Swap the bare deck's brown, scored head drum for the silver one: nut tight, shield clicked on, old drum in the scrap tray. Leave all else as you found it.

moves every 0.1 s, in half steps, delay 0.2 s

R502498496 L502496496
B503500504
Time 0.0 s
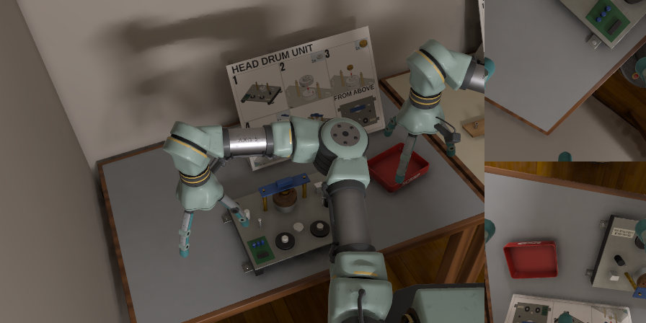C546 R577707452500600500400500502142t500418647i571541647m429541647e637659416 L463718419500600500600500498142t500582647i571459647m429459647e532669420

B510499515
B521497530
B532496544
B541495556
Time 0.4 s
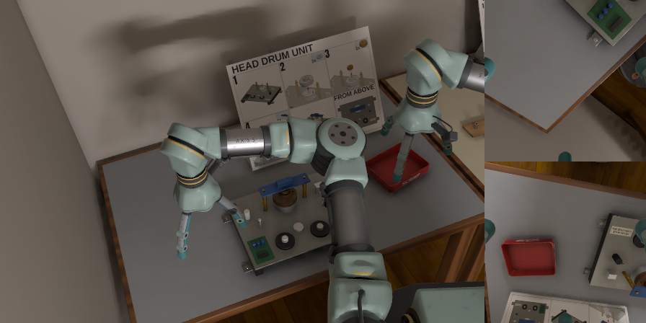C546 R575706453500600500400500499142t500418647i571541647m429541647e636659418 L461717417500600500600500500142t500582647i571459647m429459647e531669421

L502500505 B547495564
B550495569
B551496570
B548496567
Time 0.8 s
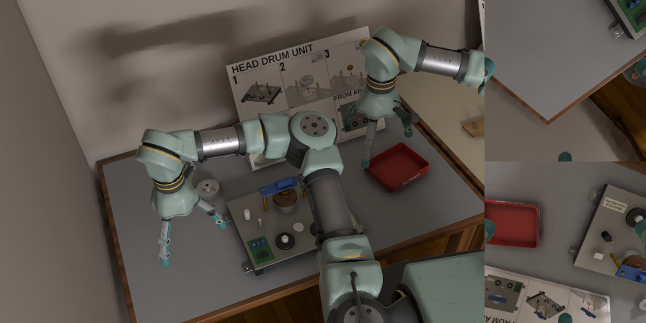C546 R556707468500600499401500484142t500418647i571541647m429541647e623659439 L449718415500600500599500516142t500582647i571459647m429459647e519669427

B543496560
B535496549
B526497536
B514498520
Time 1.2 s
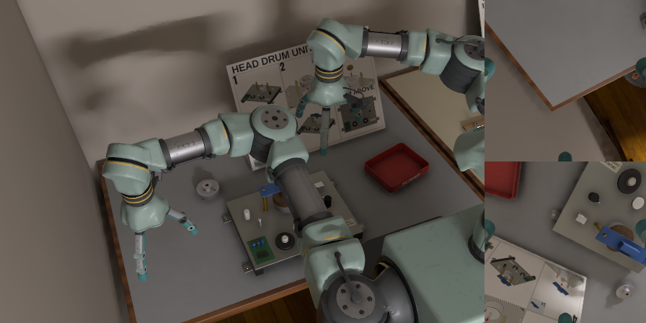C546 R531707479500600499406500467142t500418647i571541647m429541647e602659463 L435718408500600500594500533142t500582647i571459647m429459647e501669432

hold
hold
hold
hold
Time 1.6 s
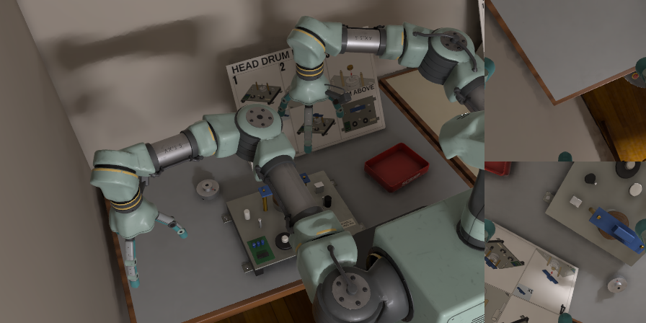C546 R524707481500600500408500462142t500418647i571541647m429541647e593659472 L431718405500600500593500538142t500582647i571459647m429459647e495669434

R500502504
hold
hold
hold
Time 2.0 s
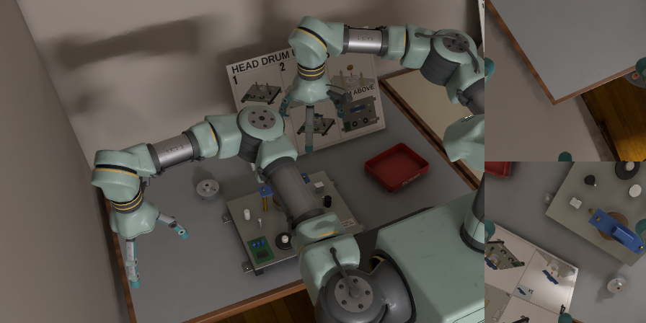C546 R524707481500600500408500462142t500418647i571541647m429541647e593659471 L432718405500600500593500538142t500582647i571459647m429459647e495669434

L504496497
L498492504501500503500
L487482516503502506500e500502500
L473462533506504514500e500500500
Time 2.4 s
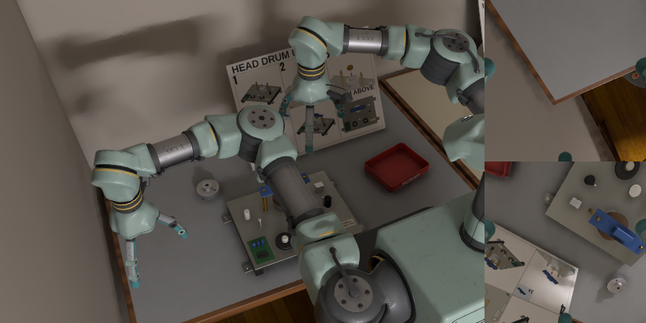C546 R524707480500600500408500462142t500418647i571541647m429541647e593659471 L432718405500600500593500538142t500582647i571459647m429459647e495669434

L457438554510508524500e500500500
L445414577515510531500e500500500
L441390602519516537500e500498500
L444368624520522543500e500498500
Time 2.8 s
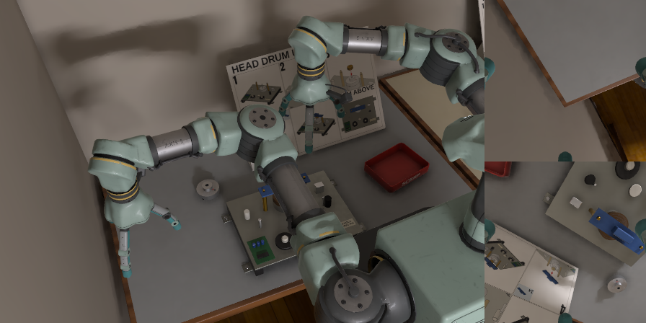C546 R524707481500600500408500462142t500418647i571541647m429541647e593659471 L427712410493600503593506536142t500582647i571459647m429459647e495668434

R503498499 L458354645519528544500e502498501
L479346661517534543500e502500501
L505350673515540540500e506498501
L532360676510544537500e504498502
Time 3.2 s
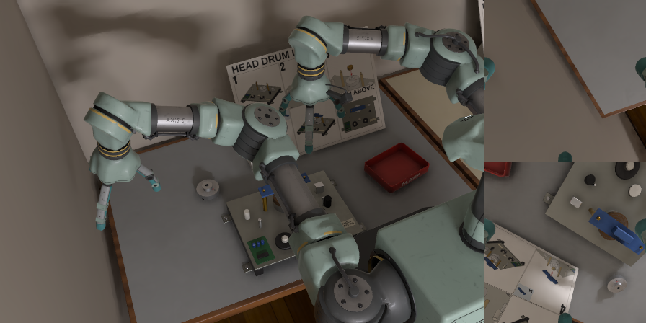C546 R524707481500600500408500462142t500418647i571541647m429541647e593659471 L417693429473595514594523527142t500582647i571459647m429459647e495668434

L556382674504546531500e505500503
R504498497 L575406665497546526500e504502502
L587434651491544520500e504502502
L592460633485540515500e502500501
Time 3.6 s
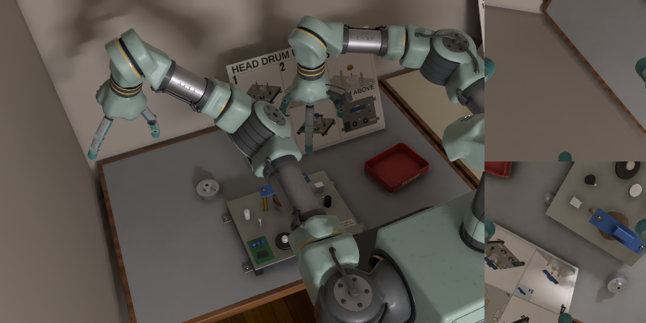C546 R524707481500600500407500462142t500418647i571541647m429541647e593659471 L420673456460588525592539508142t500582647i571459647m429459647e496667434

L591484613483536511500e503500504
L583500590480530507500e504502502
L570510567482524504500e502502501
L556514548485518503500e499500502
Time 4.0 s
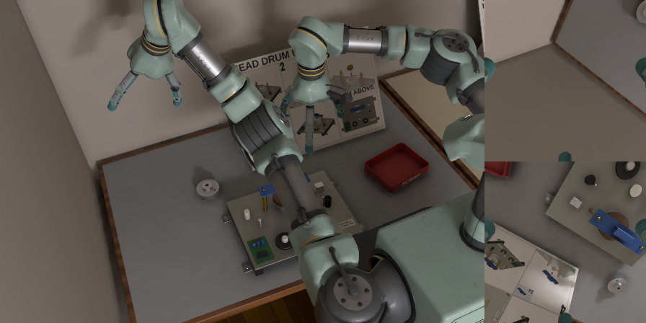C546 R524707481500600500408500462142t500418647i571541647m429541647e593659471 L433666476458587527587547486142t500582647i571459647m429459647e497667434

L540512531488512501500e496500498
L525508516
hold
L507498499500502500500
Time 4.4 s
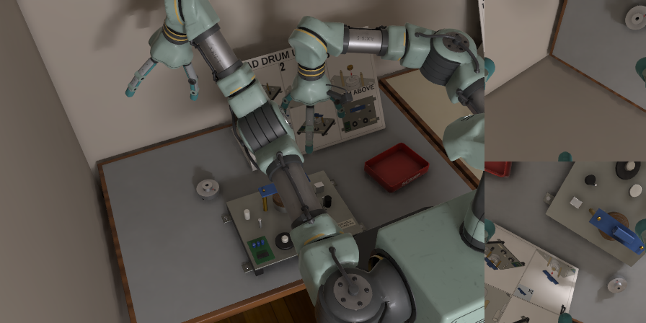C546 R524707481500600500408500462142t500418647i571541647m429541647e593659471 L441669484459588523585546474142t500582647i571459647m429459647e499667435

L504498497
hold
hold
hold
hold
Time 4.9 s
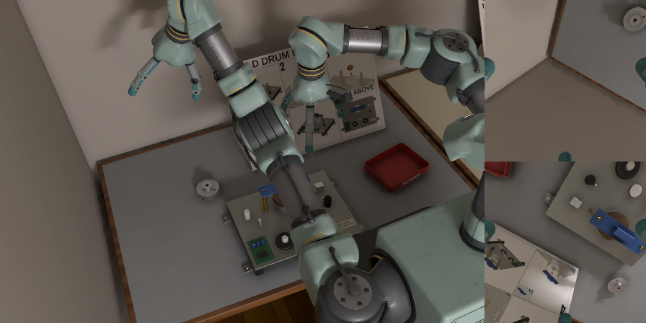C546 R524707481500600500408500462142t500418647i571541647m429541647e593659471 L442669485460588523585546473142t500582647i571459647m429459647e499667435

L505496496
L506494494
hold
L506494494
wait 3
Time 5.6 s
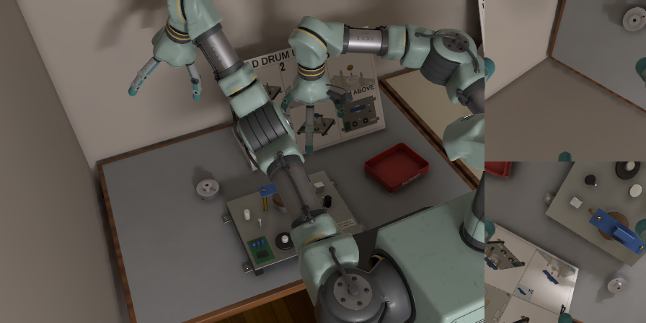C546 R524707481500600500408500462142t500418647i571541647m429541647e593659471 L442669485460588523585546473142t500582647i571459647m429459647e499667435

hold
L502494496
L497486496503504504500
L493476496505506507500
L488464498509510509500
L483452498511514513500e471494487
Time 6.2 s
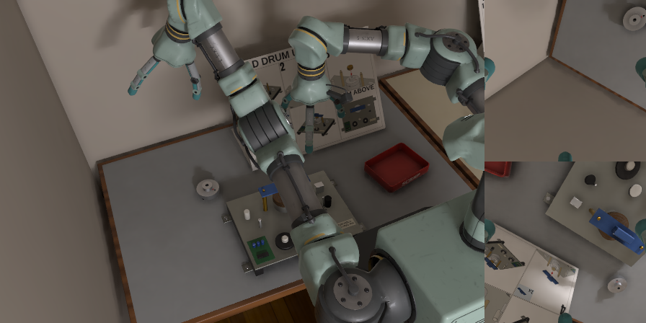C546 R524707481500600500408500462142t500418647i571541647m429541647e593659471 L442668485459588524584546472142t500582647i571459647m429459647e499667435

L481440497513520518500e458494484
L480428496514524524500
L481420497514528528500
L483412498513534534500e449492477
